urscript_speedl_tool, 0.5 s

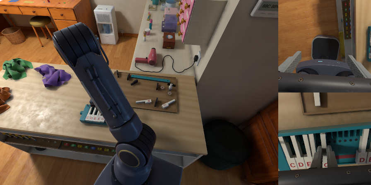R -206 711 409, -2 100 -7, 99 1 -13, 9. L -390 361 33, 0 100 0, 37 0 93, 110. Base. Head -68 52. Camera 1536, 0 79 62, 100 0 0

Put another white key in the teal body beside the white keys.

speedl(in_tool([0.001, 0.000, 0.009, 0.01, -0.02, 0.00]), a=5) # right
rq_move(210) # right
speedl(in_tool([0.001, 0.001, 0.000, 0.00, 0.00, 0.00]), a=5) # left
rq_move(0) # left
set_base([0.000, 0.000, 0.000])
set_head([0.00, 0.00])
